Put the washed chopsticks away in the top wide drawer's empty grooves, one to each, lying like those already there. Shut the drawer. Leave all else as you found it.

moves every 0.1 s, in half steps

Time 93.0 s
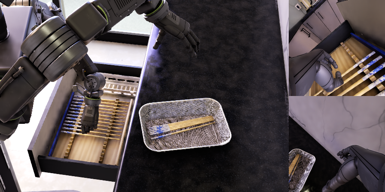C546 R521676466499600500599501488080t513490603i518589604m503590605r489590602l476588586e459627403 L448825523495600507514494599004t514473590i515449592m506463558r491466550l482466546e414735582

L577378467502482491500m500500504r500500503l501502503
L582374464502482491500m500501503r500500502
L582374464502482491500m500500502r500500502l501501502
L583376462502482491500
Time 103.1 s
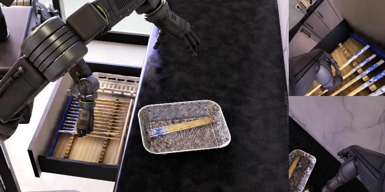C546 R522676466499600500599501488080t513490603i518589604m503590605r489590602l476588586e459627403 L443831520498600505513495599000t516468590i516455592m506463554r492465548l482465543e411737580

L501530488500498503500
L499524494
L500520497
L498518499
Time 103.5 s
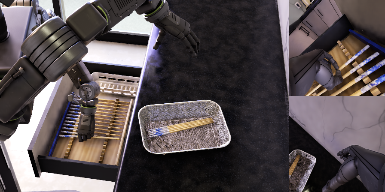C546 R522676466499600500599501488080t513490603i518589604m503590605r489590602l476588586e459627403 L444835519497600505512495599000t516468590i516455592m506463554r492465548l482465543e412741577

L498512499
hold
hold
hold
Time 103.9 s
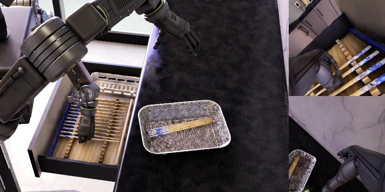C546 R521676466499600500599501488080t513490603i518589604m503590605r489590602l476588586e459627403 L444837519497600506512495599000t516468590i516455592m506463554r492465548l482465543e412742577

hold
hold
L498504499t500498499i500503498
Lt500499500i500501500
L498502499t500501500i500499500
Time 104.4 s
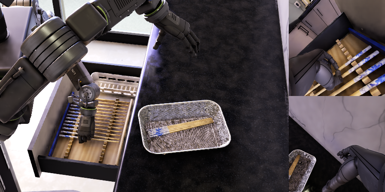C546 R521676466499600500599501488080t513490603i518589604m503590605r489590602l476588586e459627403 L444837519497600506512495599000t515468590i516454592m506463554r492465548l482465543e412742576

L499496502t500502500i500498500
L500482503t500503501i500497500
L502464504t500504501i500497500
L510444500501498498500i500496500m500500503r500500501l500501502
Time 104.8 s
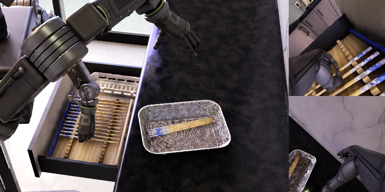C546 R522676466499600500599501488080t513490603i518589604m503590605r489590602l476588586e459627403 L444835519497600506512495599002t515471590i516451592m506463554r492465548l482465543e411740578

L524428495501494498500i499497500m500500505r500500503l500501503
L545408486501490496500m500501506r500501503
L564390478502488494500t499500500m499500505r500502503l500501504
L575378473503486492500t499500500r500501505
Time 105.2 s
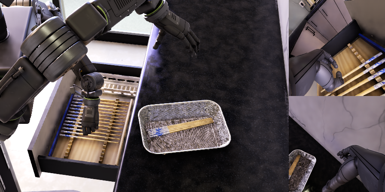C546 R521676466499600500599501488080t513490603i518589604m503590605r489590602l476588586e459627403 L450820518499600506507494600005t515473591i515449592m506464560r492466551l482466546e413735582

L580376470503486492500m500500502l500501503
L581376468502484491500
L583378469502484491500m500500501e542486504
L587382467502484491500l501500501e552492497
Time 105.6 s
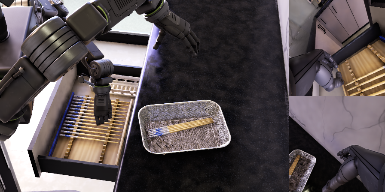C546 R522676466499600500599501488080t513490603i518589604m503590605r489590602l476588586e459627403 L464799513503600508498492600005t514473591i515448592m505464562r492466555l482467549e418731584

L594388465503486492500
L603400462503486492500
L610410460503486492500
L618428459503484492500
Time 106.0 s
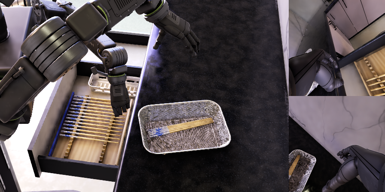C546 R522676466499600500599501488080t513490603i518589604m503590605r489590602l476588586e459627403 L482782507507599511489490599005t514473591i515448592m505463562r492466555l482467550e429733581

L623444455503484492500
L630464453503486492500
L634478450503486492500
L638488448504486491500
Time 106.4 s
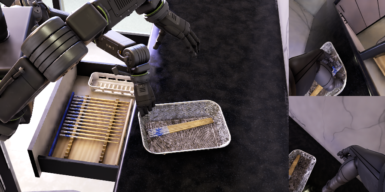C546 R522676466499600500599501488080t513490603i518589604m503590605r489590602l476588586e459627403 L504774500509599513481489597005t514473591i515448592m505463562r492466555l483467550e445737569

L637496450504486491500
L622518457504488491500
L602542464503490492500
L568562476502492494500
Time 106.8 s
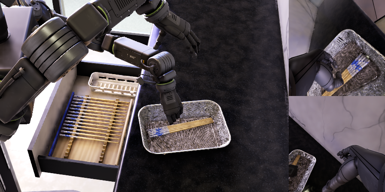C546 R522676466499600500599501488080t513490603i518589604m503590605r489590602l476588586e459627403 L526776492511598516473488595005t514473591i515448592m505463562r492466555l483467550e459737554

L538568486
L515552494501498496500
hold
hold
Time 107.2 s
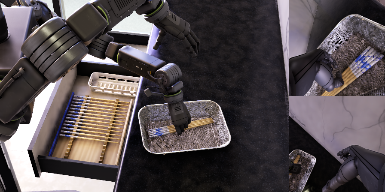C546 R522676466499600500599501488080t513490603i518589604m503590605r489590602l476588586e459627403 L531785490512598517471488595005t514473591i515448592m505463562r492466555l483467550e460739548

hold
L497500500
L498502499t500503500i499497500
L501512488498502499500t500508501i499492500
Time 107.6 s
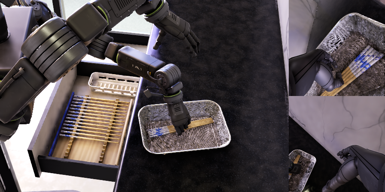C546 R522676466499600500599501488080t513490603i518589604m503590605r489590602l476588586e459627403 L531786490513598517471488595007t514474591i515447592m505463562r492466555l483467550e460739548

L504522478497502498500t499511501i498489500
L504524478t499509501
L502520487500502500500t499505500
L501514496t500502499
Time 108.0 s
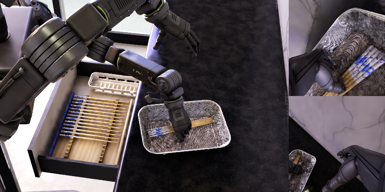C546 R522676466499600500599501488080t513490603i518589604m503590605r489590602l476588586e459627403 L532790487513598516472489595021t513484591i513437592m505463562r492466555l483467550e461740545

L498512499
L498510499
L497510500
hold
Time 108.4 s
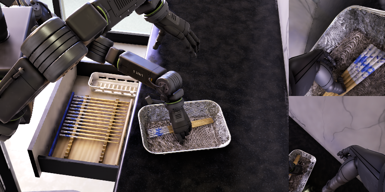C546 R521676466499600500599501488080t513490603i518589604m503590605r489590602l476588586e459627403 L532791487514598515472489595022t514484590i514438591m505463562r492466555l483467550e461740544

hold
hold
Li500499501
hold
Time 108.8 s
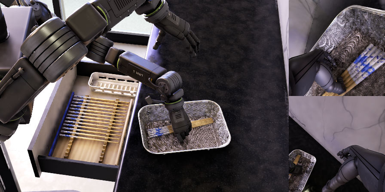C546 R521676466499600500599501488080t513490603i518589604m503590605r489590602l476588586e459627403 L532791487514598515472489595021t514484590i514438591m505463562r492466555l483467550e461740544

L499506502i501505501
L502506501i501510501
L504508501500500500500t500498500i500501500
L507508500t500496500i500500499m500500497r500500498l500500498
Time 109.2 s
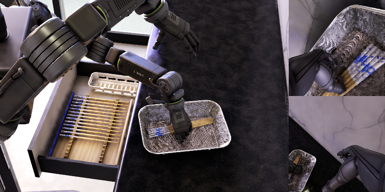C546 R521676466499600500599501488080t513490603i518589604m503590605r489590602l476588586e459627403 L533791487514598515472489595018t514483589i514443591m505463562r492466555l483467550e461740544

L510508500t500496500
L510506500502500501500t500495501i500502500r500500497
L510506500503500502500m500500497l500500498
L510506500505498506500t500497501i500503500r500500498
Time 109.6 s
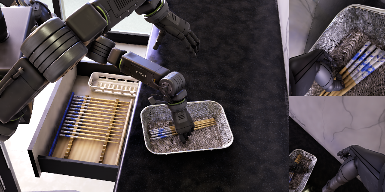C546 R521676466499600500599501488080t513490603i518589604m503590605r489590602l476588586e459627403 L535791487513598516472488595012t514478589i515445590m505463558r492466552l482467547e463739542

L509504502496498512500t500497501i500502500m500500497r500500498l501500498
L506502502481498518500t501497500i500502501m500500497r500500498l501499498
L502500501475498516500t501497500r500500498
L499500502482498511500t501497500i500502500m500500498r500500498l500499498
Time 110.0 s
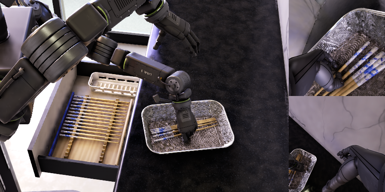C546 R522676466499600500599501488080t513490603i518589604m503590605r489590602l476588586e459627403 L536792487504600508472494596006t514474589i515447590m505463555r492466550l483466545e465738539

Lt500497500i500503500m500499498r499499498
Lt500498500
Lt500498500i500502500l500499499
Lt501498500i501502499r500499499l500499499
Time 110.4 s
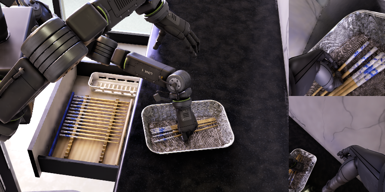C546 R522676466499600500599501488080t513490603i518589604m503590605r489590602l476588586e459627403 L536792487502600506472495596002t514471588i515450590m505462553r491465548l482466544e465738539

Lt501498500i501502499
Lt500503502i499498501m500501507r500501506l500501504
L497500498499498502500t500500502i499500502m500501509r500501508l500502507
L494502495495494504500t500498502i500502502
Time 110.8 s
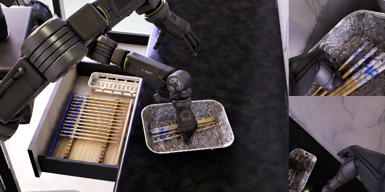C546 R522676466499600500599501488080t513490603i518589604m503590605r489590602l476588586e459627403 L536792487502600505471495596001t514470589i515450591m505464560r492466554l482467548e465738539

L492504491494490505500r500500503
Lt500496501i500505500
L495504496496494502500t500499501i500505500
Lt501500500i500501499
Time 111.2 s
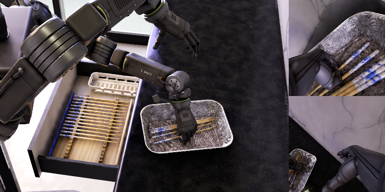C546 R521676466499600500599501488080t513490603i518589604m503590605r489590602l476588586e459627403 L535792485499600503467497594000t513468591i515454592m505463562r492466556l482467550e464739539

L497502500t502497498i501503498m500500498r500500498l501500498
L497496500m500500497
L497488500t502496498i501504498r500500497
L498476499m500500497l501500498
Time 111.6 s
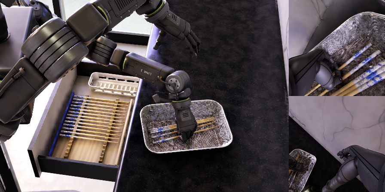C546 R522676466499600500599501488080t513490603i518589604m503590605r489590602l476588586e459627403 L535791486499600502467498594000t514468590i516454591m505463559r492466553l483467548e464739540

L498462499r500500498
L496450499m500500497r500500498l500500498
L496446499r500500498l500500498
L497462500
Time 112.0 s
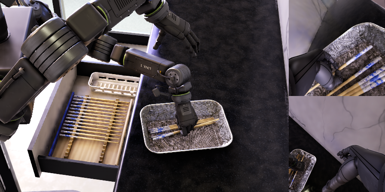C546 R522676466499600500599501488080t513490603i518589604m503590605r489590602l476588586e459627403 L535783485500600502467498594000t515468590i516454591m505463556r492466551l482467546e464737542

L498480499m500500498r500500498l500500498
L498494499
hold
Lt500495498m500499498r500499499l500499499
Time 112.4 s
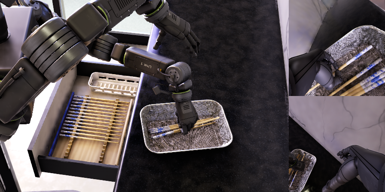C546 R522676466499600500599501488080t513490603i518589604m503590605r489590602l476588586e459627403 L535782485499600502467498594000t515468590i516454591m505463554r492466549l482467544e465737543

L497494500
L492472501500502500500
L484446505
L460426513500506500500t501496498r500499499l500499499e496474552
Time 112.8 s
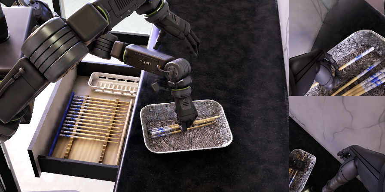C546 R522676466499600500599501488080t513490603i518589604m503590605r489590602l476588586e459627403 L534776486500600502467498595000t514467590i516453592m505462553r492466549l482466544e465736544

L433424523500508500500e486468579
L399448535502512501500e468466603
L373476543502516501500e443480607
L357494548500518503500
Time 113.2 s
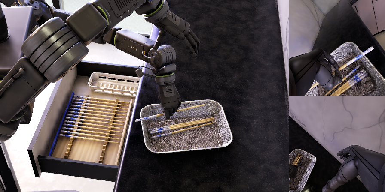C546 R522676466499600500599501488080t513490603i518589604m503590605r489590602l476588586e459627403 L517768492501600503474497597000t514467590i516453592m505462553r492465548l482465543e460731560

L351502549500520503500
L350502550500520503500
L352502552500520503500
L352502552500520503500
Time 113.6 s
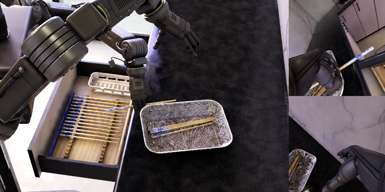C546 R522676466499600500599501488080t513490603i518589604m503590605r489590602l476588586e459627403 L492768501501600503485497599000t514467590i516453592m505462553r492465548l482465543e444730576

L353504550502520504500
L354510548502520504500
L358518546502520504500
L365538544500520503500
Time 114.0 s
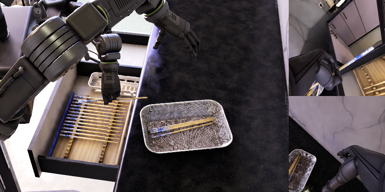C546 R521676466499600500599501488080t513490603i518589604m503590605r489590602l476588586e459627403 L468771509501600504497496600000t514467590i516453592m505462553r492465548l482465543e427721588

L377560541502520501500
L398588533502518501500
L418610526502516501500
L438628519502514501500
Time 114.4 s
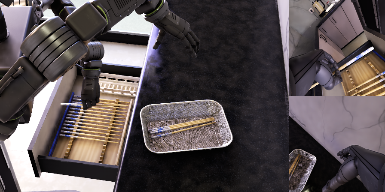C546 R521676466499600500599501488080t513490603i518589604m503590605r489590602l476588586e459627403 L451786515501600504507495600000t514467590i516453592m505462553r492465548l482465543e416715593

L455638514502512501500
L464646511502510501500
L471644508
L472632507501506498500
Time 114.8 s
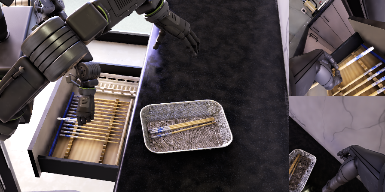C546 R522676466499600500599501488080t513490603i518589604m503590605r489590602l476588586e459627403 L446811517500600505512495599000t514467590i516453592m505462553r492465548l482465543e413725588

L478612506501506498500
L483588502
L489564502
L493536500
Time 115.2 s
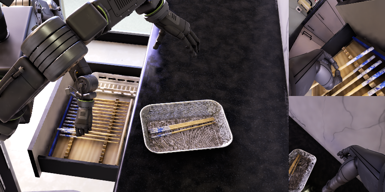C546 R522676466499600500599501488080t513490603i518589604m503590605r489590602l476588586e459627403 L443826518500600505515495599000t514467590i516453592m505462553r492465548l482465543e413734583

hold
L498502499
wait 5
L500498497
hold
hold
hold
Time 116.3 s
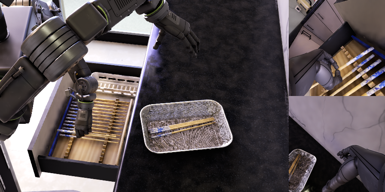C546 R522676466499600500599501488080t513490603i518589604m503590605r489590602l476588586e459627403 L443827518501600505514495599000t514467590i516453592m505462553r492465548l482465543e412735582

L503514490501498508500
L505530484504494515500
L507540480504492518500
L505538484504492515500
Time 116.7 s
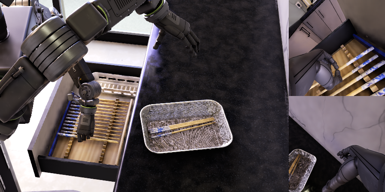C546 R522676466499600500599501488080t513490603i518589604m503590605r489590602l476588586e459627403 L444832516493600506512495599000t514467590i516453592m505462553r492465548l482465543e414739579

L502530487
L500524493501498506500
L498520496
L498518499
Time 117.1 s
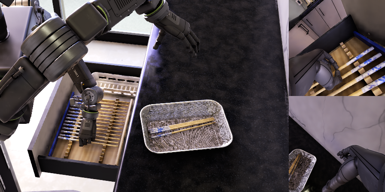C546 R521676466499600500599501488080t513490603i518589604m503590605r489590602l476588586e459627403 L444836515489599507511494599000t514467590i516453592m505462553r492465548l482465543e416743575

L498512499
L498506499
hold
hold
L498504499t501497498i500503499
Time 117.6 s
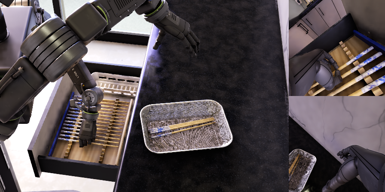C546 R521676466499600500599501488080t513490603i518589604m503590605r489590602l476588586e459627403 L444837514489599507511494599000t514467590i516453592m505462553r492465548l482465543e416743574

Lt500499500i500501500
Lt500501500i500499500
L497498500t500501500i500498500
L498484503t500502500i500497500
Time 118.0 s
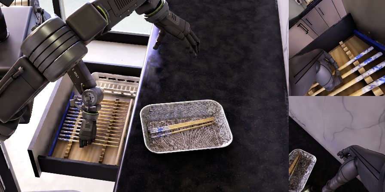C546 R522676466499600500599501488080t513490603i518589604m503590605r489590602l476588586e459627403 L444837514489599507511494599000t515468589i516452592m505462553r492465548l482465543e416744574

L501466506t500503501i500497500
L512442501500498497500t500503501i500497500m500501502r500500502l500500501e506468529
L525424496501494496500t500503501i499498500m500501505l501502502
L544404488502490494500i499498500m500502506r500501505l500502504
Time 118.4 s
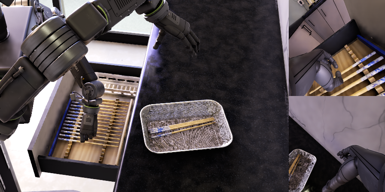C546 R521676466499600500599501488080t513490603i518589604m503590605r489590602l476588586e459627403 L447827515490599507509494599003t515472590i515449592m505463556r492465550l482466544e416739578

L562388481502488491500m500501506l500501503
L572376477502488491500t500501500m500500505r499500503l500500502
L578372476503486490500r500500502l500500501
L579372474503486490500r500500502l500500501
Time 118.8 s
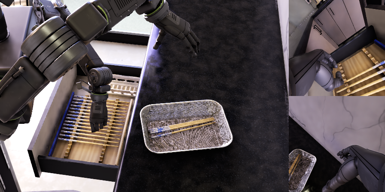C546 R522676466499600500599501488080t513490603i518589604m503590605r489590602l476588586e459627403 L459807511495600508501492600005t514473590i515448592m505464562r492466554l482467547e419733583

L582376474503486490500r500501502l500500501
L589382471501486488500l500500501
L596390469501486488500l500500501
L607402467503484490500l500500501e572504474
